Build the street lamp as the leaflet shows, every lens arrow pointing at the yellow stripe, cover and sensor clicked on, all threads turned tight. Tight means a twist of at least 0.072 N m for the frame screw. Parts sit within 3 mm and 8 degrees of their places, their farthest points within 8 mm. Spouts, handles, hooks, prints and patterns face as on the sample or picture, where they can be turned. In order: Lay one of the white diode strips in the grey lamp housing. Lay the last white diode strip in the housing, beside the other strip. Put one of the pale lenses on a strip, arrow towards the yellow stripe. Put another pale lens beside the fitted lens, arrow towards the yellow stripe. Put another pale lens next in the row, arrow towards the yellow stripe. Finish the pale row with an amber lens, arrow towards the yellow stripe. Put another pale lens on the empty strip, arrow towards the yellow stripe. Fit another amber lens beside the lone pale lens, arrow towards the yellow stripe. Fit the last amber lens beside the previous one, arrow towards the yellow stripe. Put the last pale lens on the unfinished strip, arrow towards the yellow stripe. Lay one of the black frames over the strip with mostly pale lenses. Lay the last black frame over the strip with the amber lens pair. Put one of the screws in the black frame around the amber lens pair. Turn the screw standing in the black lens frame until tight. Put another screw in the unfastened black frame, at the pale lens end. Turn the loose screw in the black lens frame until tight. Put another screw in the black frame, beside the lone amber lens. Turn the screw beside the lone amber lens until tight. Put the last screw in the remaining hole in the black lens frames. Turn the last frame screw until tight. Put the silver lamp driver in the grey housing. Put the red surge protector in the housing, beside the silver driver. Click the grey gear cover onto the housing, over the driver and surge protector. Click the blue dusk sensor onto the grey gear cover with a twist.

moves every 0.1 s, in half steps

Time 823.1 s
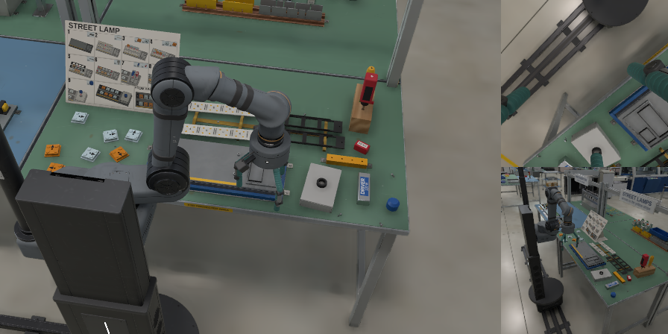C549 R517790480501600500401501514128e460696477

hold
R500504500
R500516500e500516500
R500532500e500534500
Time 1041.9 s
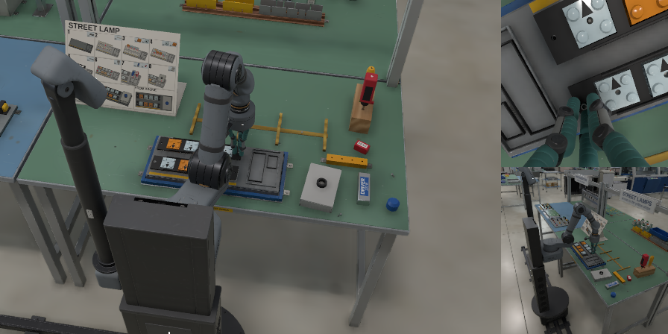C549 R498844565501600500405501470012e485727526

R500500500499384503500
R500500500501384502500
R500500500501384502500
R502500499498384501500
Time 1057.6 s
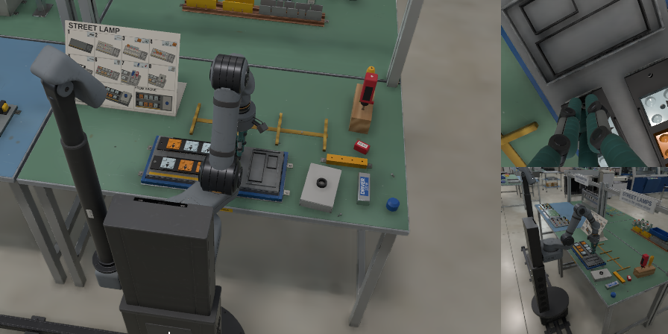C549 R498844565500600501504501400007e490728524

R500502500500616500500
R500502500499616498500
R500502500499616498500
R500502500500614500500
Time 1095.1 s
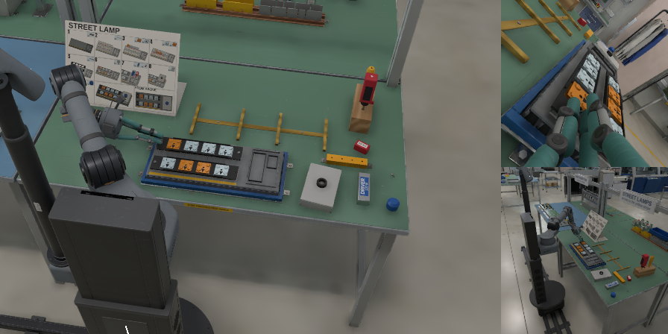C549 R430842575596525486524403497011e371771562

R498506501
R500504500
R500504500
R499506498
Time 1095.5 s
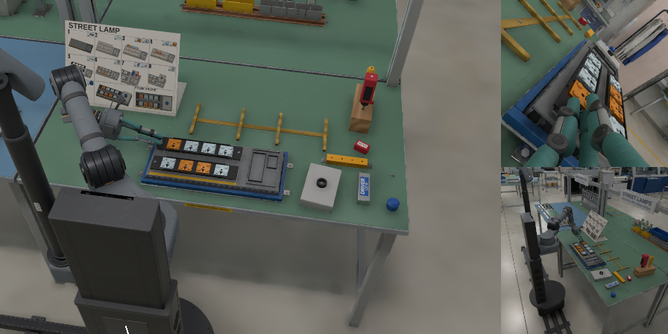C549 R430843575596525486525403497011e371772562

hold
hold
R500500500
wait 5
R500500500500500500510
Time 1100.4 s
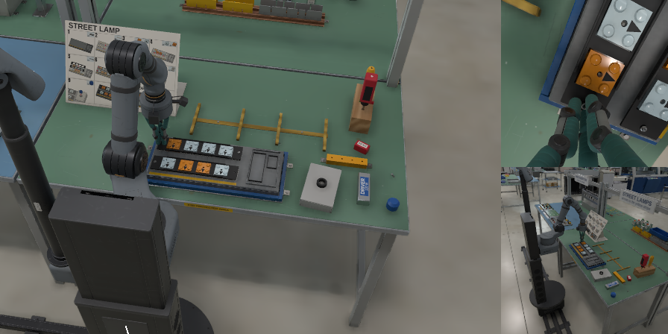C549 R432844575500600500584500445008e423727535

R500498500499576498500
R500498500502606499500
R500498500502614499500
R500498500502616499500
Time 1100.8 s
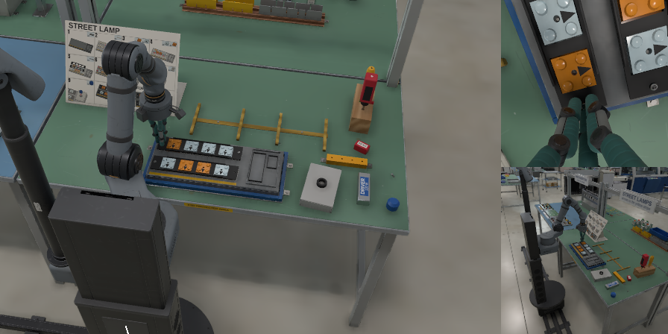C549 R432844575501600501521500402008e421728534

R500498500500616500500
R500498500500616500500
R500498500502614499500
R500498500502616499500
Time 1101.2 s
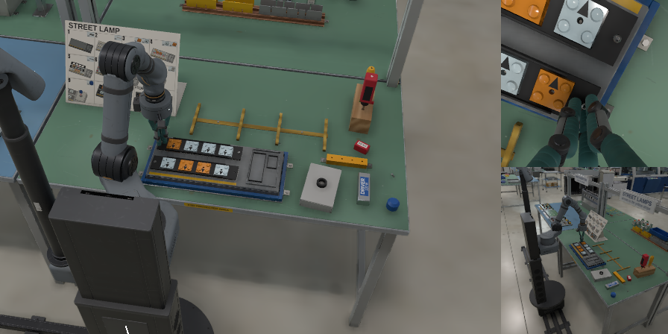C549 R432844575501600501448501415008e419728534

R500498500500616500500e486508496
R500498500500616500500
R500498500502616499500
R500498500502614499500
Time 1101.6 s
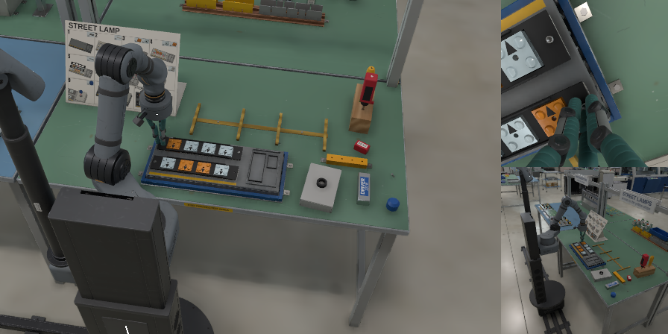C549 R432844575501600500400501496008e416730534

R500498500502616499500
R500498500502616499500
R500498500502616499500
R500498500502614499500
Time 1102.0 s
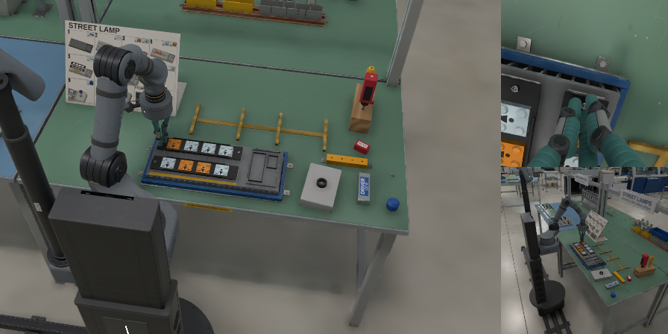C549 R432844575501600500433500574008e415731533

R500498500502614499500
R500498500502616499500
R500498500502616499500
R500498500502616499500
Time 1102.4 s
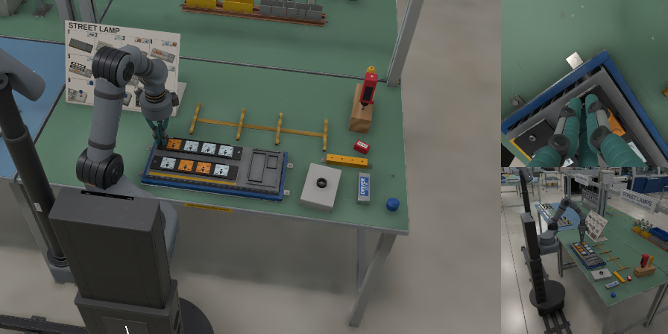C549 R432844575500600501513499599008e414732533

R500498500500616500500
R500498500499616498500
R500498500499616498500
R500498500502614499500
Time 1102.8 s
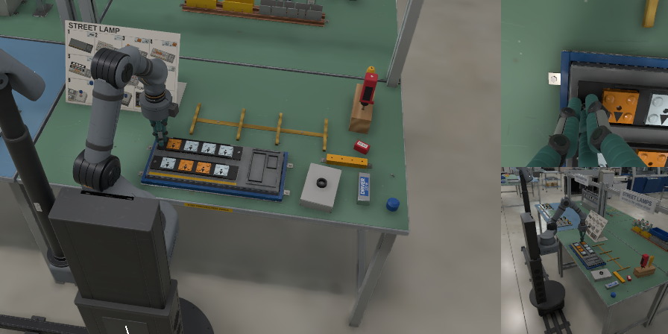C549 R432844575501600500584499554008e414733532

R500498500502614499510
R500498500500586500504
R500500500500540500500
R500502500499480498500e496504499
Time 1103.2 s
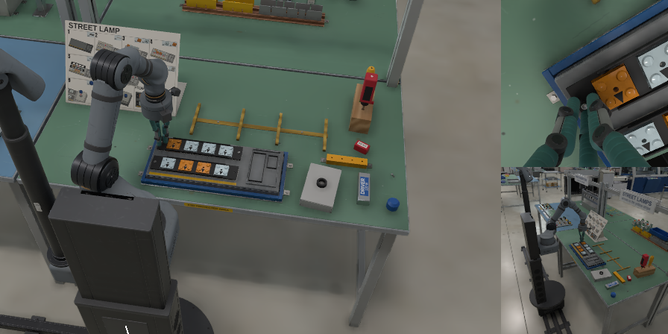C549 R432844575501600501600499510012e413733532

R498500501499424498500
R498500501500396500500
R500500500498388501500
R502500499498386501500
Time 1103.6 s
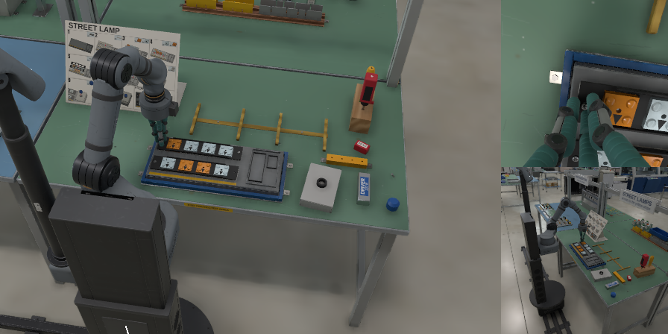C549 R432844575501600500565499576012e413733532

R499500498498386501500
R500500500500388500500
R500500500501388502500
R500500500499388503500
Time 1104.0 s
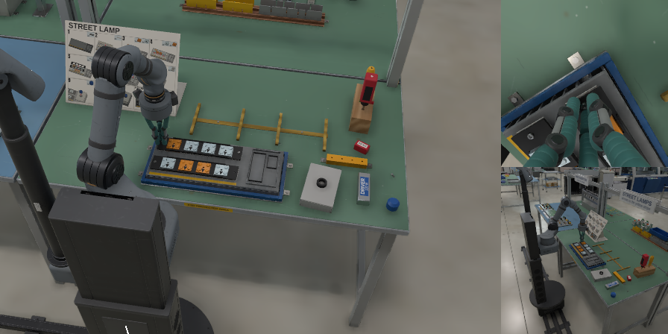C549 R431844575501600501497499600012e414731533

R500500500498388501500e501500502
R500500500500388500500
R499500498500388500500
R502500499498386501500
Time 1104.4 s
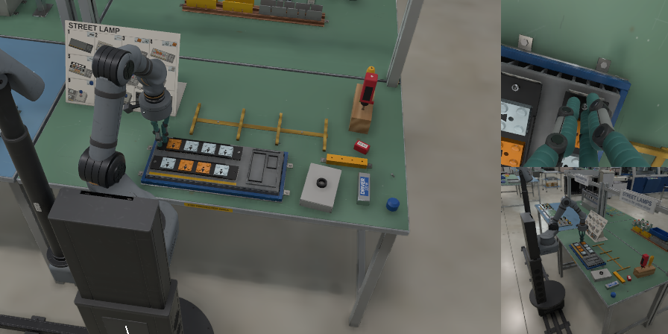C549 R431844575501600501417500555012e415731533

R501500502498388501500
R500500500500388500500
R500500500500388500500
R500500500498388501500
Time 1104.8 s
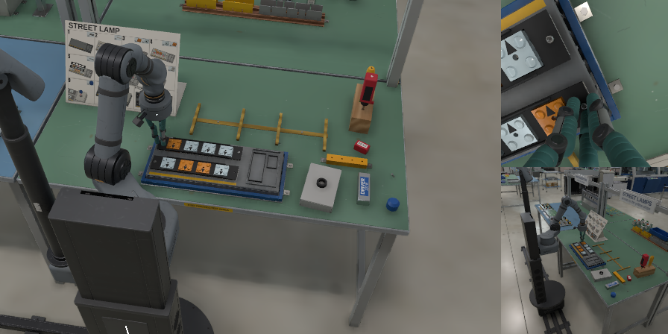C549 R431844575501600501403501474012e416730533

R500500500498388501500
R500500500498386501500
R500500500498388501500
R500500500498388501500
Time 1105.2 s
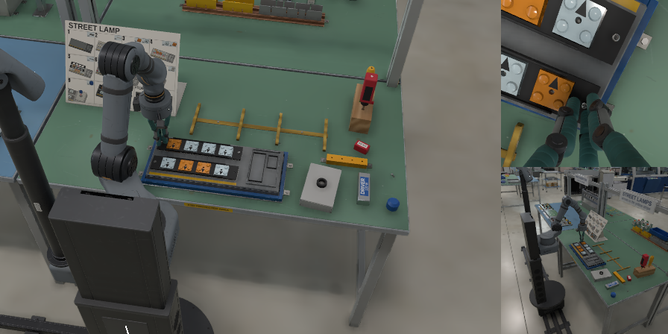C549 R431844575501600500455501411012e419728534

R500500500498388501500e504498501
R500500500501388502500
R500500500501388502500
R502500499500388500500
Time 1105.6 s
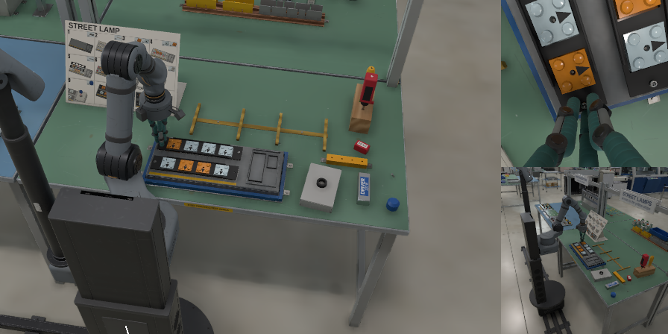C549 R432844575501600501537501407012e420728534

R500500500498388501500
R500500500498416501500
R500500500500462500500
R500500500
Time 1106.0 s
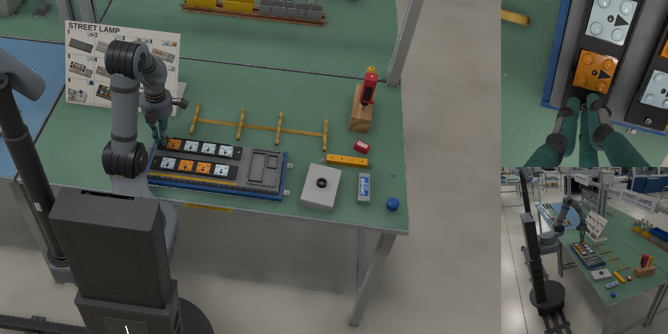C549 R432844575501600501577500436012e422727535

hold
R500500500500502500488
hold
hold
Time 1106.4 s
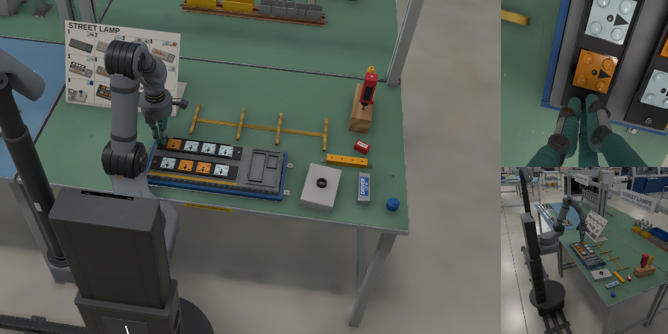C549 R431844575501600501576500435009e422727534

hold
hold
hold
hold
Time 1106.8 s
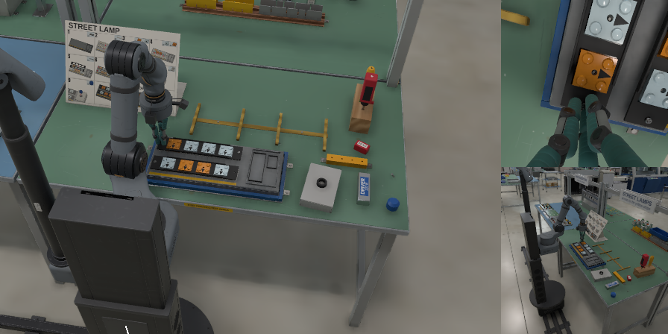C549 R431844575501600501576500435008e422727534

R500500500500530500500
R500500500500576500500
R500500500500606500500
R500500500502614499500e483506499
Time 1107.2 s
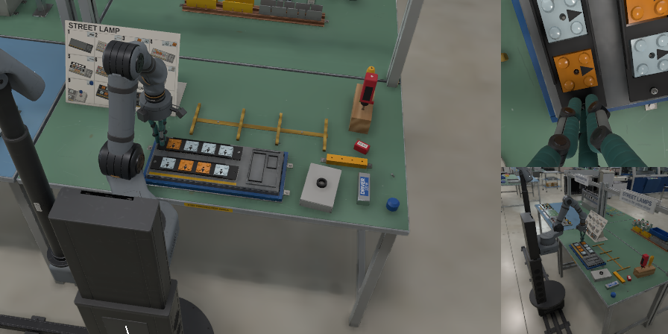C549 R432844575501600500527500404008e421728535

R500500500502616499500
R500500500502616499500
R500500500500616500500
R500500500500614500500
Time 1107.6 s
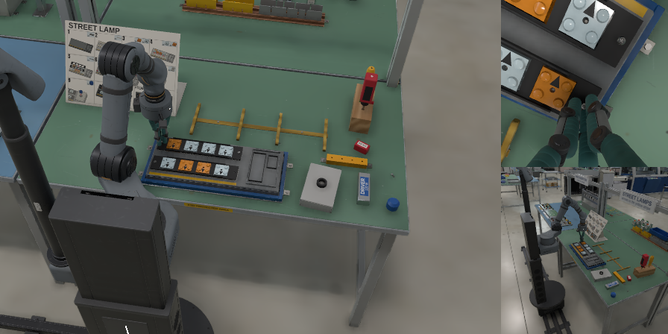C549 R432844575501600500444501417008e418729534

R500500500502614499500
R500500500502616499500
R500500500500616500500
R500500500500616500500
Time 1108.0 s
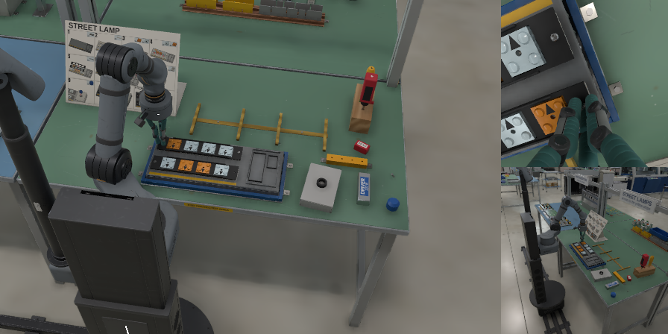C549 R432844575501600500401501489008e417730534

R500500500502616499500
R500500500502616499500
R500500500502616499500
R500500500502616499500
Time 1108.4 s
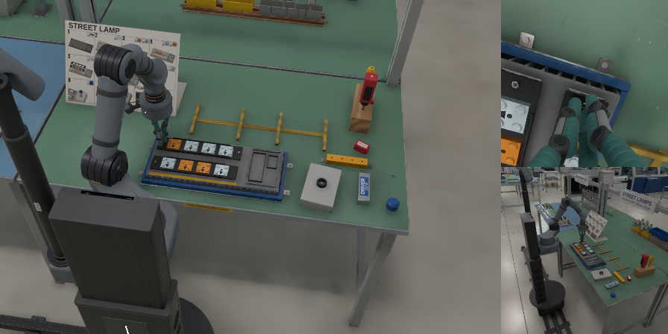C549 R432844575501600500428500569008e416730534

R500500500502614499500e487510491
R500500500500614500500
R500500500501616497500
R500500500501616497500
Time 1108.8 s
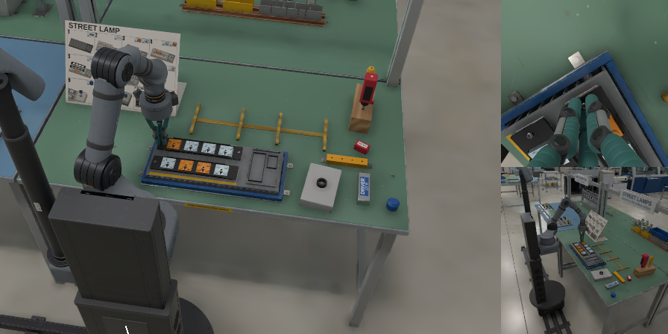C549 R432844575501600501507499600008e414732532

R500500500500614500500
R500500500500616500500
R500500500502616499500
R500500500502616499500
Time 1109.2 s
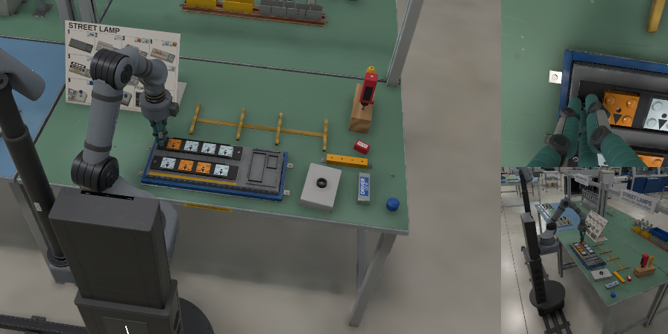C549 R432844575501600501580499559008e413733532

R500500500500616500500
R500500500500614500510
R500500500500584500504
R500500500500538500500
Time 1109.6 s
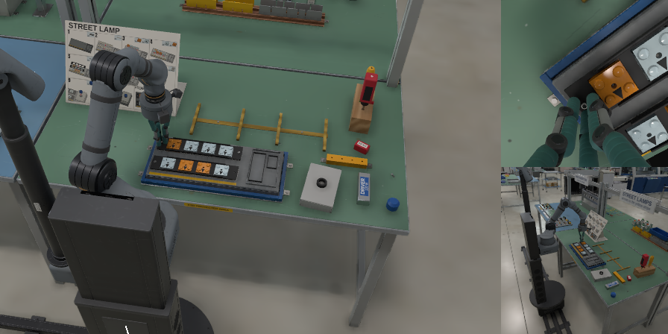C549 R432844575500600501600500494012e413734531

hold
hold
R500500500500470500500
R500500500500424500500
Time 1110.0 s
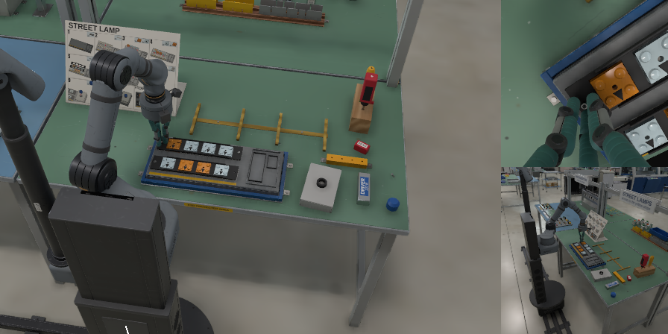C549 R432844575501600501600499509012e413734532

R500500500500392500500
R500500500500384500500
R500500500500384500500
R500500500498384501500
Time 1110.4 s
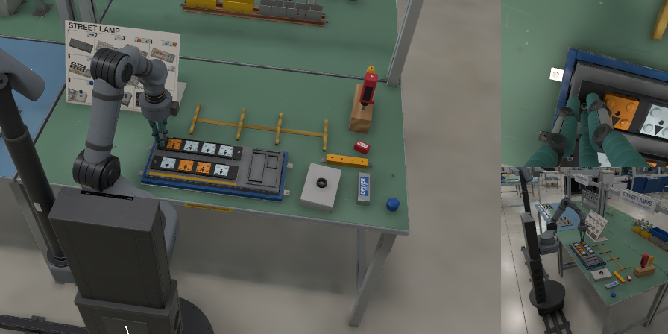C549 R432844575501600501558499582012e414732532

R498500501498384501500
R500500500500384500500e500500500
R500500500500386500500
R500498500500386500500
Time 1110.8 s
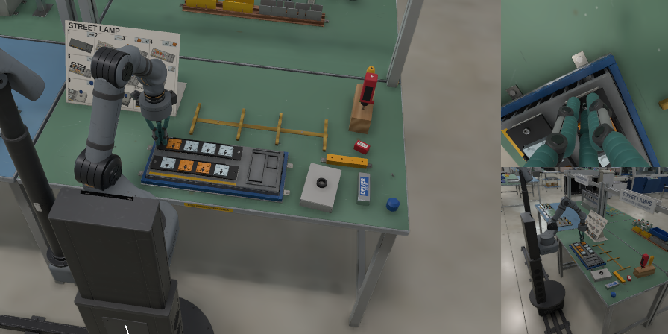C549 R431844575501600501475500597012e414732533

R501500502498384501500
R501500502498384501500
R499500498498384501500
R499500498500384500500
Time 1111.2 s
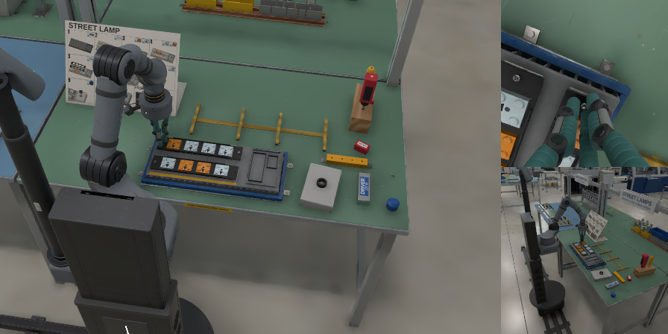C549 R431844575501600500410501543012e415731533

R500500500501384502500
R500500500498386501500
R500500500498386501500
R500500500498384501500
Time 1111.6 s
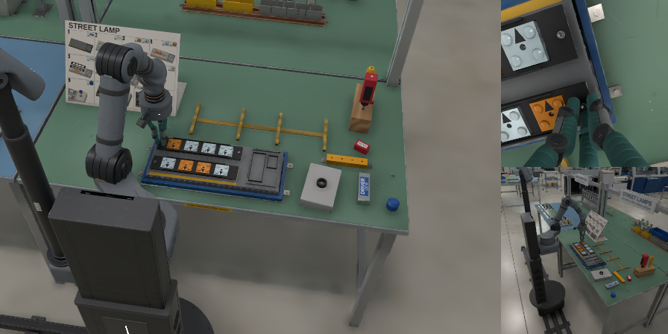C549 R431844575501600501409501459012e417729534

R500500500498384501500
R500502500498384501500e503500501
R500500500500384500500
R500500500500384500500
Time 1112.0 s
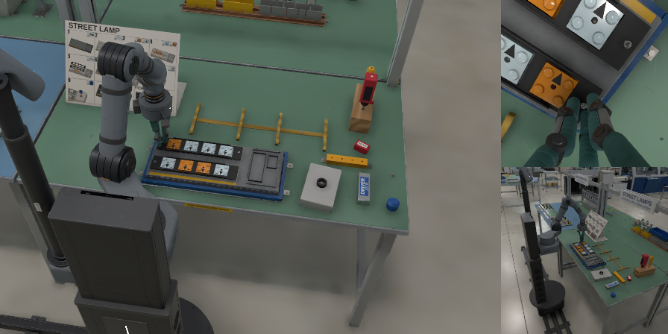C549 R431844575501600501473501404012e418729534

R502500499498384501500
R502500499498384501500
R500500500498384501500
R500500500498386501500
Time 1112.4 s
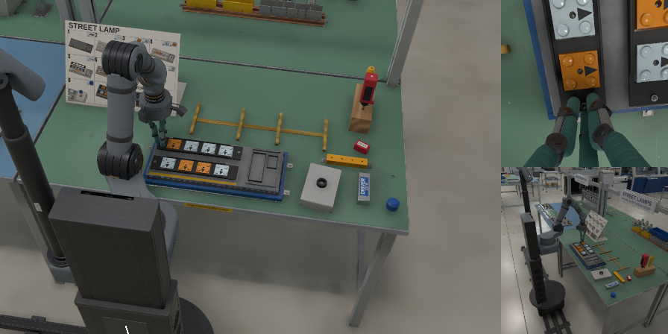C549 R431844575501600500556500417012e421728535

R501500502500416500500
R500500500501462502500
hold
R500500500500500500500
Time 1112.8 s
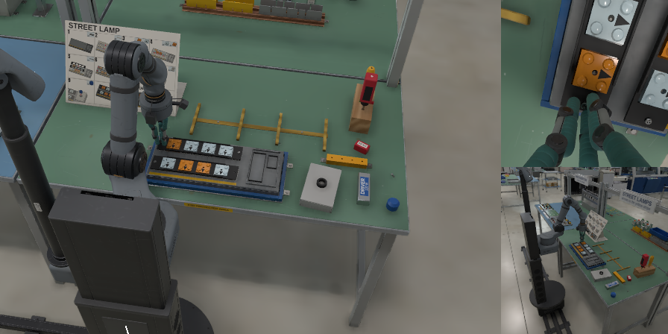C549 R432844575501600501577500436012e422727535

hold
R500500500500500500488
R500500500
hold
hold
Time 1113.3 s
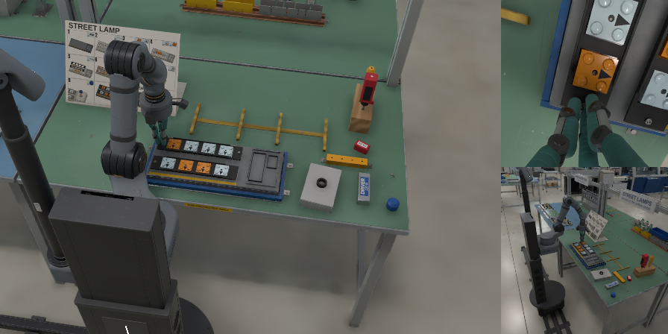C549 R431844575501600501577500436009e422727535

hold
hold
R500500500500502500500
R500500500500532500500
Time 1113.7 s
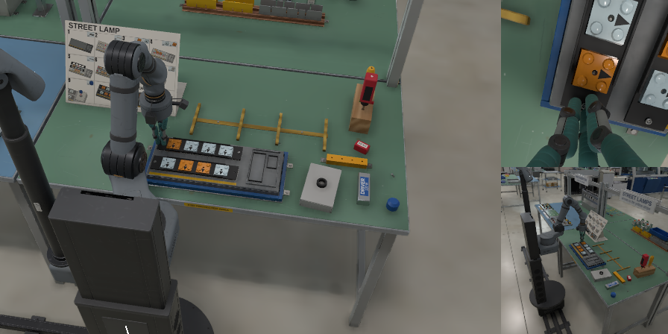C549 R431844575501600501576500435008e422727535

R500500500500576500500
R500500500500606500500
R500500500500614500500
R500500500502616499500
